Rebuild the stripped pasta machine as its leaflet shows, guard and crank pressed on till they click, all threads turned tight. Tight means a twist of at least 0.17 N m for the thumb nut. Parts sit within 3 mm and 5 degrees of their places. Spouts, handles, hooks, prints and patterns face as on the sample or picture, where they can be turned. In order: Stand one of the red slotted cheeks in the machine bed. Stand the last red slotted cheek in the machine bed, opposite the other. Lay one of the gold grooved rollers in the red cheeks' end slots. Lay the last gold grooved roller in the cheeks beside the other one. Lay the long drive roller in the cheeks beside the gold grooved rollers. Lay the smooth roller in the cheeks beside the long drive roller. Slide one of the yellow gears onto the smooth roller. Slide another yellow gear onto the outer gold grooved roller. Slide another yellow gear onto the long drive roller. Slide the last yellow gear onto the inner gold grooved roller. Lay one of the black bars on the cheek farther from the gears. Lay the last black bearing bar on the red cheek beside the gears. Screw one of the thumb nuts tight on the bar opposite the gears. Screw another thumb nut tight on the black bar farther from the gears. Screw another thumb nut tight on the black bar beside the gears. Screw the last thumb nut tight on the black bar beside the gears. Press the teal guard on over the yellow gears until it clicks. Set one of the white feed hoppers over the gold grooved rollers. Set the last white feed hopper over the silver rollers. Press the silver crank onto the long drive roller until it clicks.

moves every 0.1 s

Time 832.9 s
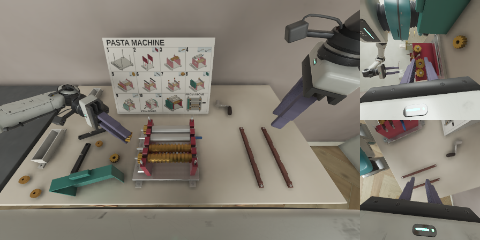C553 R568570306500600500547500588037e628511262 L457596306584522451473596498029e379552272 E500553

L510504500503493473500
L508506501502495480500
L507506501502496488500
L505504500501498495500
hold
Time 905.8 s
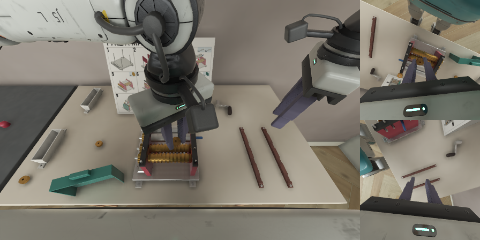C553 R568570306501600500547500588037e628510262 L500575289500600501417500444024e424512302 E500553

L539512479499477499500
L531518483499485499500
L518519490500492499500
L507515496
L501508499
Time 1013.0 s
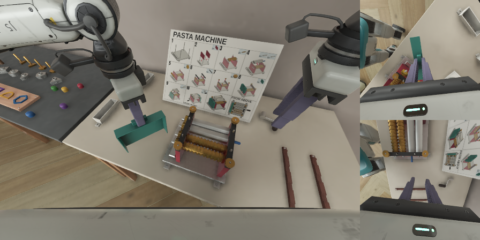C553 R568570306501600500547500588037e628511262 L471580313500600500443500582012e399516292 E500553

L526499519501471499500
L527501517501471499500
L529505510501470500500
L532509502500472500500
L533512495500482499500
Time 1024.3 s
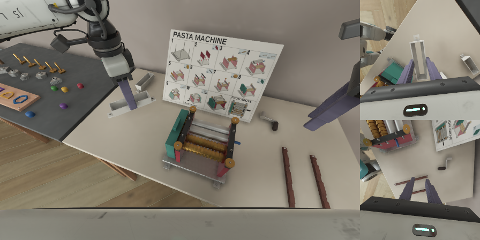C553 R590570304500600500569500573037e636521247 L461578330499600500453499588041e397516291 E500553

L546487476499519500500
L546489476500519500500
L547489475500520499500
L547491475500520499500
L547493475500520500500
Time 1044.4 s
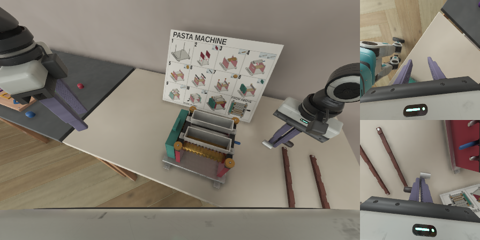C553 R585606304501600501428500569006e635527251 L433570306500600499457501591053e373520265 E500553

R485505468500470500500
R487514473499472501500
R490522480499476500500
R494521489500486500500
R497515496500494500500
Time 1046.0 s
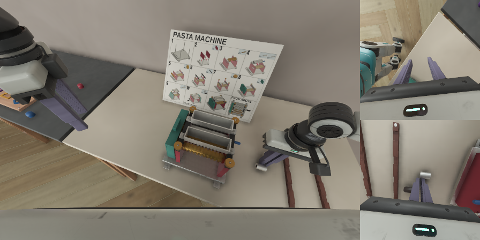C553 R580620293501600500406500534006e636531249 L433570306500600499458501591053e373520265 E500553

R500503500
hold
R500500500
hold
R500500500500500500518
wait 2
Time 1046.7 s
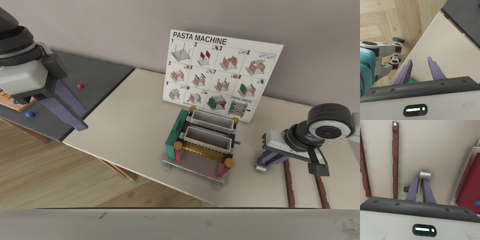C553 R580621293500600500406500534024e636531249 L433570306500600499458501591053e373520265 E500553

hold
hold
hold
R500495500
R500487500
R500476500
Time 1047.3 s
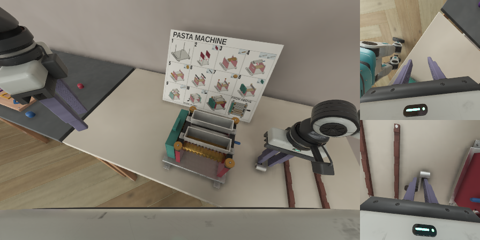C553 R580617293500600500406500534024e636531248 L433570306500600499458501591053e373520265 E500553

R500468500
R500468499
R500472499
R500480500
R500487501
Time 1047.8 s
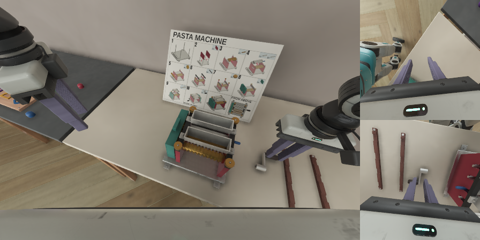C553 R580603293500600501406500534024e637529245 L433570306500600499458501591053e373520265 E500553

hold
R500499500
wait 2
R500500500 B500500499
B500500493
B500500483
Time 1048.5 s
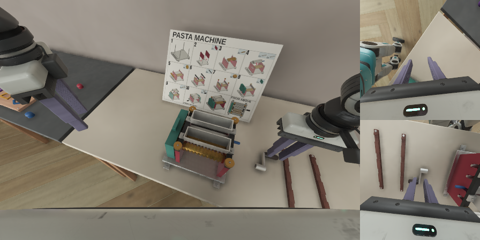C553 R580602293500600500406500534024e637529245 L433570306500600499458501591053e373520265 E500553

B500500470
R501500500 L501500500 B500500458
B500500448
R501500499 L501500501 B500500440
B500500433
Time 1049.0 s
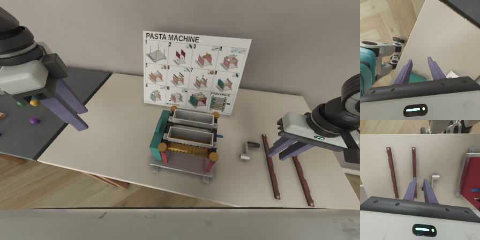C553 R580602293500600500406500534024e637529244 L433570306500600499458501591053e373520265 E500553

B500500428
B500500425
B500500424
B500500425
B500500429
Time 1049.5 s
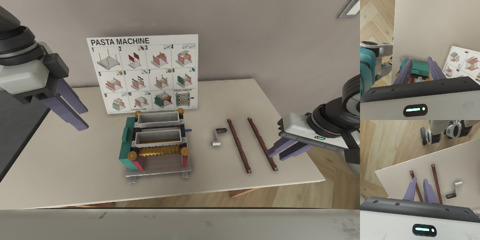C553 R580602293500600501406500534024e638529240 L433570307500600499458501591053e374520269 E500553

B500500435
B500500443
B499500452
B499500462
B500500474
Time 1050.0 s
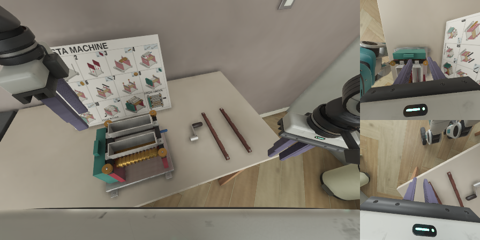C553 R580602293500600501406500534024e637529244 L433570307500600499458501591053e373519265 E500553

R499500501 L499500499 B501500486
hold
hold
hold
hold
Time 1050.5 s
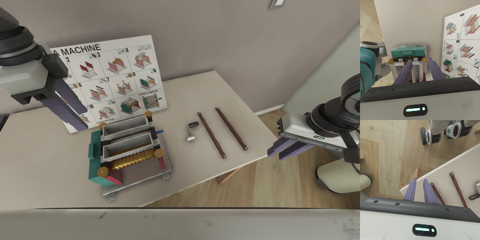C553 R580602293500600500406500534024e637529245 L433570306500600499458501591053e373520265 E500553

hold
R494500503500500500506
R485500507502499501500
R473500513506495502500
R462499519510490503500
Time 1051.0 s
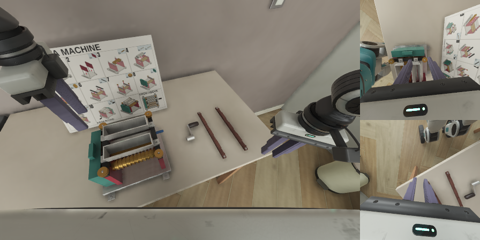C553 R573602296499600504405498531024e635527251 L433570306500600499458501591053e373520265 E500553

R456498523513488503500
R453498524515487503500
R453499524516486503500e483493534
R453498525517486503500e482494533
R453497525517486502500e478497535
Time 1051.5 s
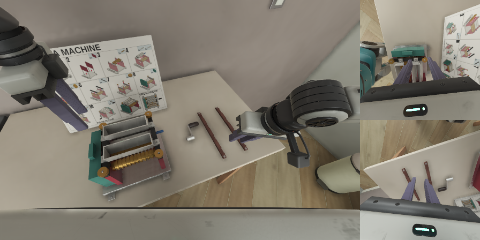C553 R548601309490595530401488505030e626524270 L433570306500600499458501591053e373520265 E500553

R453498524517486501500e472500537
R453497525518487500500
R454497524518488499500
R454499524519488499500
R456503523518488498500
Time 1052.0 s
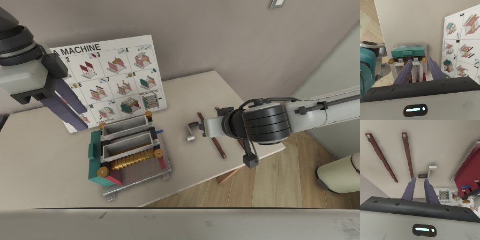C553 R525600321482583553402492479030e608526290 L433570306500600499458501591053e373519265 E500553

R466512518515491498500
R478519512511494499500
R490519506506497500500
R497514502502499500500
R500507501
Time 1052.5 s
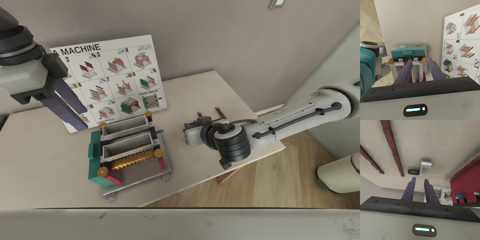C553 R511608328476571567406500467030e597535298 L433570306500600499458501591053e373520265 E500553

R500503500
hold
hold
hold
R501507500
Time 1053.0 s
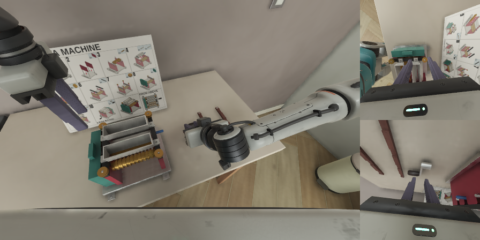C553 R511609328476571567406500466030e597535298 L433570306500600499458501591053e373520265 E500553

R501514500
R500519500
R500520500
R500517500
R500511501
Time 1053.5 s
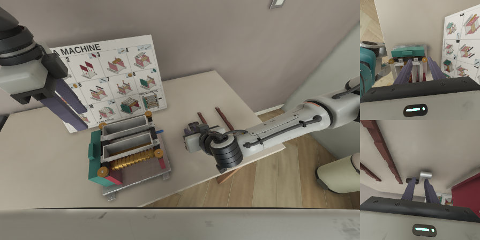C553 R512618328476571567406500467030e596541298 L433570306500600499458501591053e373520265 E500553

R500506500
hold
hold
R501500500500500500470
hold
R500500500
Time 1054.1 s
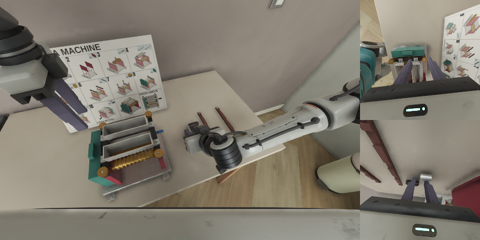C553 R512619328476571567406500466030e596542298 L433570306500600499458501591053e373520265 E500553

hold
hold
hold
hold
hold
R500493500
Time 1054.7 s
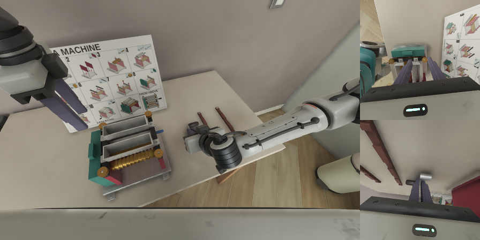C553 R512619328476571567406500466006e595542298 L433570306500600499458501591053e373520265 E500553

R499484500
R497471500
R491462500e493473505
R477464500
R465471500
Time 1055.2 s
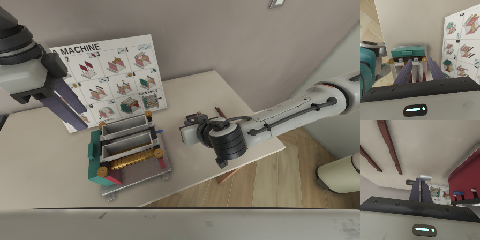C553 R507604328476571566406500466006e592532300 L433570306500600499458501591053e373519265 E500553

R463480497
R467488495
R476494495
R486498496
R493500497
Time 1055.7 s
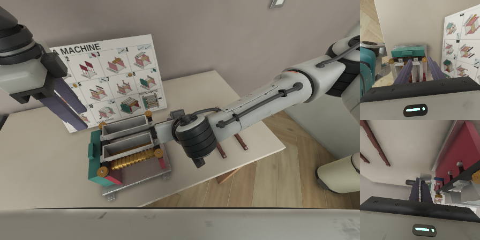C553 R492598326476571566406500467006e576530305 L433570306500600499458501591053e373519265 E500553

R498500499
hold
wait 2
R497500500
R493500499
R491500498
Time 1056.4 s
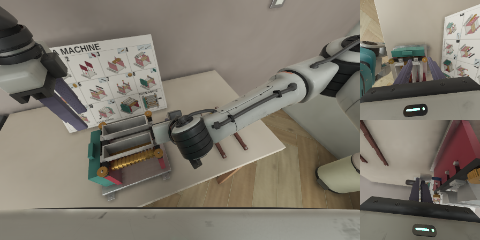C553 R489598326476571566406500466006e574530305 L433570306500600499458501591053e373519265 E500553

R491500497
R491500496
R491500496
R491500497
R493500498
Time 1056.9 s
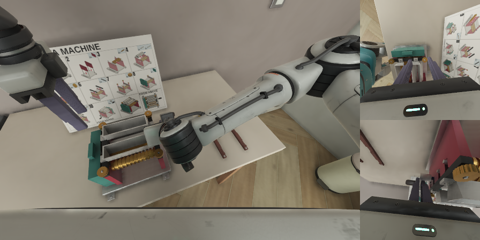C553 R485598324476571567406500467006e568531306 L433570306500600499458501591053e373519265 E500553

R496500498
R499500499500499500500
hold
hold
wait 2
R496500499
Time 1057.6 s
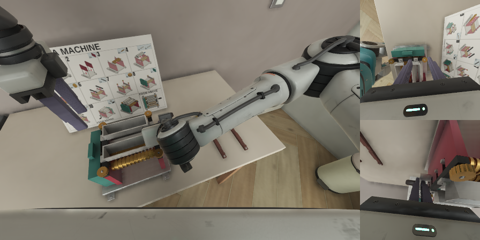C553 R484598324476571566406500466006e567531306 L433570306500600499458501591053e373519265 E500553

R492500497
R490500496
R486500494
R483499493
R480500492499499502500
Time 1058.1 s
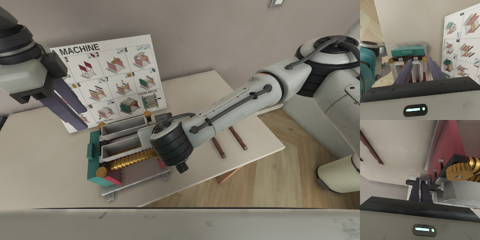C553 R482598324479571567406503467006e563531306 L433570306499600499458501591053e372519265 E500553

R480500492 L497501499
hold
R484500493
R487500495
R492500496 L497500500
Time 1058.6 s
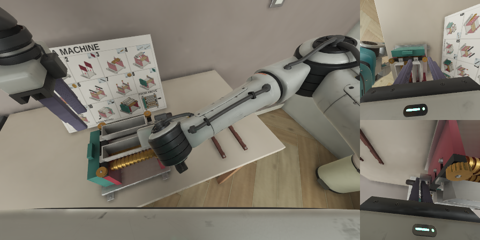C553 R482598324479571567406503467006e563531306 L433570306499600499458501591053e372519265 E500553

R498500498 L498500500
R501500499 L499500500
R504500501
R505500501
hold
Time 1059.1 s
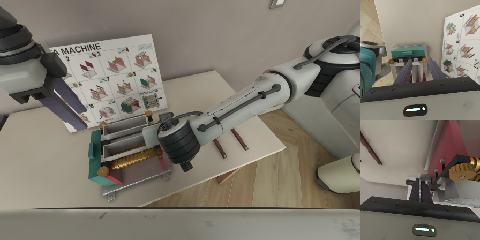C553 R484598324476571566406500466006e568531306 L433570306500600499458501591053e373519265 E500553

R504500501 L501500500
R503500501 L501500500
hold
R502500500
R500500500500500499510 L500500500
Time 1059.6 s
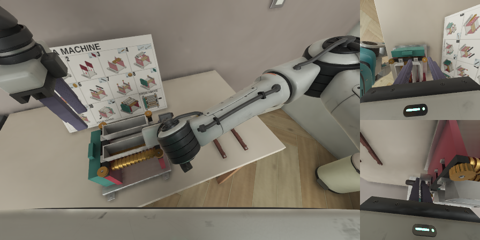C553 R484598324476571566406500466006e568531306 L433570306500600499458501591053e373519265 E500553

R500500500500500499509
hold
hold
hold
hold
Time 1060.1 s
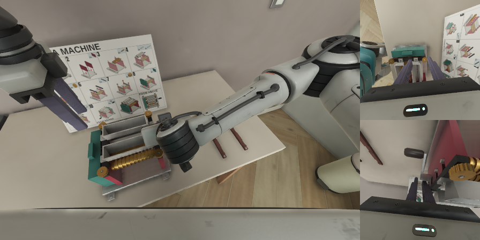C553 R484598324476571566406500466015e567531306 L433570306500600499458501591053e373519265 E500553

hold
R501496496 L500500500500500500540
R503490491 L500500500500500500540
R507481483499500500500 L500500500500500500540
R512473479497500499500 L500500500500500500540
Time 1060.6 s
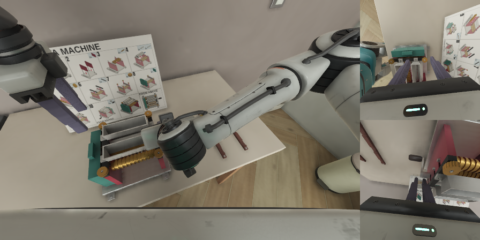C553 R486592318476572565406500466015e568528306 L433570306500600499458501591080e373519265 E500553

R520470487494500498500 L500500500500500500540
R527470500492501497540 L500500500500500500537
R531472511490501496540
R531474516490500496540
R528478516492500497540
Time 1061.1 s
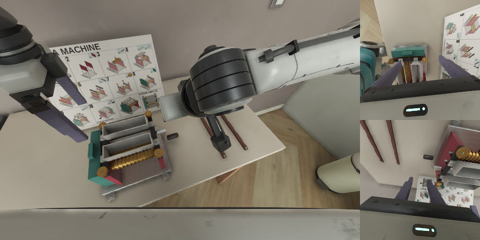C553 R501576321481583553406500466060e585518301 L433570306500600499458501591128e373519265 E500553

R523482513494500498540
R515487510496500499540
R509492506498500499540
R505496503
hold
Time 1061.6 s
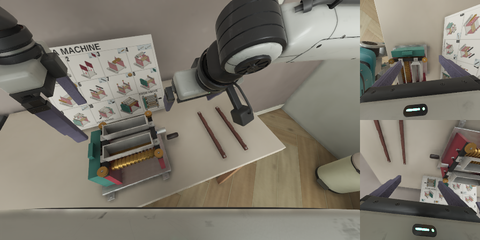C553 R507571325482586548406500466128e594516297 L433570306500600499458501591128e373519265 E500553

hold
hold
hold
hold
hold
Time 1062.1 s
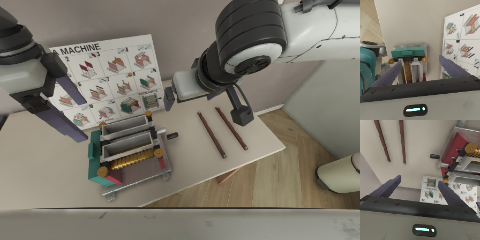C553 R507571325482586549406500466128e594516297 L433570306500600499458501591128e373519265 E500553

hold
hold
hold
hold
hold
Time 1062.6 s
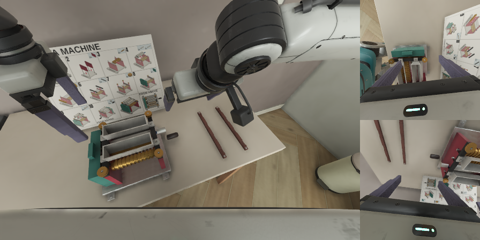C553 R507571325482586549406500466128e594516297 L433570306500600499458501591128e373519265 E500553

done
